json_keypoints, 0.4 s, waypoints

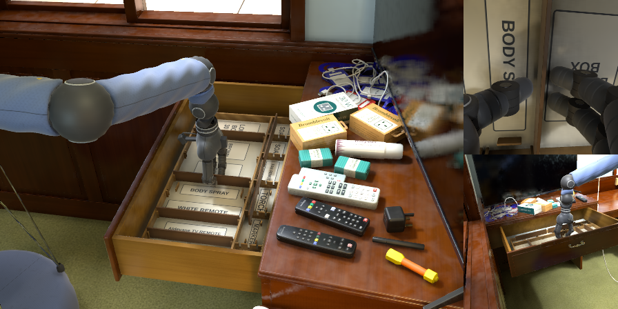R 822 -106 723, 3 11 -99, 31 94 11, 16, tips 0 -20 176, 15 19 178, -15 18 178. Base. Camera 808 -1457 1823, 4 79 -61, 99 -10 -7
{"arm": {"points": [818.7, -119.5, 842.5, 816.7, -123.2, 721.2, 827.9, -89.6, 725.2], "thumb": [0.0, -19.6, 176.5], "index": [15.2, 18.8, 178.3], "middle": [-15.2, 18.5, 178.5]}, "base": [0.0, 0.0, 0.000]}

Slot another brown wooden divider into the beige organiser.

{"arm": {"points": [823.9, -123.1, 881.1, 821.6, -129.9, 759.4, 831.2, -89.3, 764.3], "thumb": [0.0, -23.6, 176.5], "index": [15.2, 21.8, 178.3], "middle": [-15.2, 21.4, 178.5]}}
